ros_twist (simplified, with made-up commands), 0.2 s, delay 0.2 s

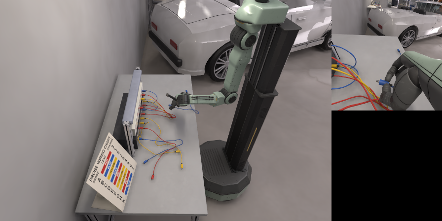R 464 -83 927, 42 -22 -88, -52 -85 -4, 0, tips 22 41 129, 25 67 132, 8 54 75, -14 52 67. Base. Camera 651 1068 1977, -9 -72 -68, -99 13 -1

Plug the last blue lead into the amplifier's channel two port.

twist: {linear: {x: 0.105, y: 0.213, z: -0.016}, angular: {x: 0.04, y: -0.04, z: 0.33}}
gripper: {position: 0.000}
thumb: {thumb_x: 0.000, thumb_y: 0.000, thumb_z: 0.000}
index: {index_x: 0.000, index_y: 0.000, index_z: 0.000}
middle: {middle_x: 0.000, middle_y: 0.000, middle_z: 0.000}
ring: {ring_x: 0.000, ring_y: 0.000, ring_z: 0.000}
cmd_vel: {linear: {x: 0.000, y: 0.000}, angular: {z: 0.00}}
